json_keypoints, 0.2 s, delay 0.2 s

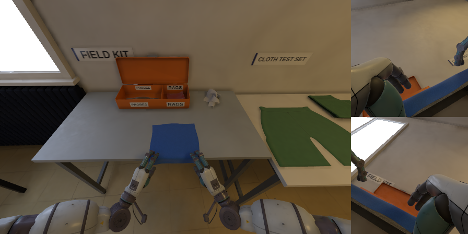R 496 -103 808, 83 40 -39, 35 18 92, 77, tips 21 11 154, 30 109 155, 6 109 155. L 494 113 810, 84 -38 -39, -35 16 -92, 80, tips 21 -9 153, 30 -109 155, 6 -109 154. Base. Head 0 45. Camera 196 0 1448, 71 0 -71, 0 -100 0
{"right": {"points": [396.5, -150.5, 854.8, 479.2, -111.4, 763.2, 512.8, -93.8, 852.4], "thumb": [21.3, 11.5, 153.6], "index": [30.1, 108.8, 155.0], "middle": [5.9, 108.8, 154.7]}, "left": {"points": [392.8, 158.2, 856.3, 476.1, 120.6, 763.9, 511.4, 105.1, 855.8], "thumb": [21.2, -9.0, 153.3], "index": [29.8, -108.9, 154.7], "middle": [5.5, -109.3, 154.4]}, "base": [0.0, 0.0, 0.000], "head": [0.001, 0.786]}

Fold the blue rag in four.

{"right": {"points": [406.9, -150.9, 852.7, 490.6, -111.3, 761.4, 523.7, -93.9, 854.2], "thumb": [21.2, 8.2, 153.5], "index": [30.2, 108.8, 155.0], "middle": [6.1, 108.2, 154.6]}, "left": {"points": [402.6, 159.9, 853.9, 487.9, 121.7, 763.4, 521.4, 106.7, 857.1], "thumb": [21.2, -7.2, 153.2], "index": [29.9, -108.7, 154.8], "middle": [5.5, -108.4, 154.5]}, "base": [0.0, 0.2, 0.000]}
